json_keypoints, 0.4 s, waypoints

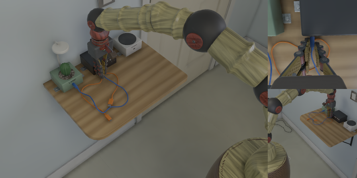R 733 255 41, 5 1 -100, 19 -98 0, 11. Camera -46 592 932, 54 -35 -77, -52 -85 2
{"arm": {"points": [726.9, 254.7, 160.5, 729.6, 270.5, 40.6, 735.5, 240.4, 40.6]}}

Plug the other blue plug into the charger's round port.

{"arm": {"points": [737.1, 256.5, 161.8, 741.6, 267.2, 42.0, 745.4, 247.5, 42.0]}}
